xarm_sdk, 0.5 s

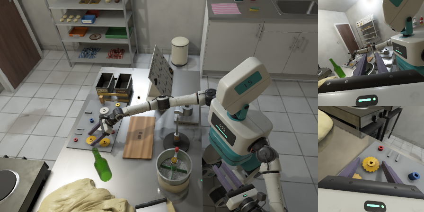R 831 -428 31, 80 -7 -60, -9 -100 0, 85. L 361 230 328, -5 -100 -7, -98 6 -18, 32. Base. Camera 781 549 1210, -29 -63 -72, -90 44 -3
right.set_servo_cartesian([830.7, -427.7, 30.6, 180.0, -53.0, -5.3])
right.set_gripper_position(562)
left.set_servo_cartesian([361.4, 229.7, 327.9, -111.6, -79.1, -161.8])
left.set_gripper_position(211)
base.move(0.0, 0.0, 0.0)

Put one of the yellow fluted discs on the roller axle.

right.set_servo_cartesian([831.6, -427.9, 28.9, 179.9, -53.0, -5.3])
right.set_gripper_position(296)
left.set_servo_cartesian([361.3, 229.7, 328.0, -111.6, -79.1, -161.7])
